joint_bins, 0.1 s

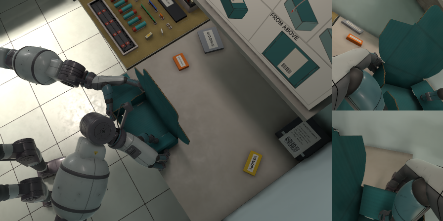R joints 57 34 -45 111 5 -106 124, 736 -204 51, 43 17 -89, 25 -97 -6, 35, tips 22 32 152, 30 85 154, 6 89 154. L joints 35 29 -35 110 24 -27 84, 688 -21 44, 23 -90 -36, -97 -24 -1, 119, tips 22 20 148, 30 -143 145, 6 -139 151. Torso joints 465. Base. Camera 753 -397 934, 6 33 -94, 94 -34 -6

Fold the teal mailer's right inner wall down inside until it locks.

128 128 128 127 128 129 128 37 128 134 127 127 125 128 128 126 128 128 128 128 128 128 128 128 255 129 126 129 128 129 129 128 128 128 128 128 128 128
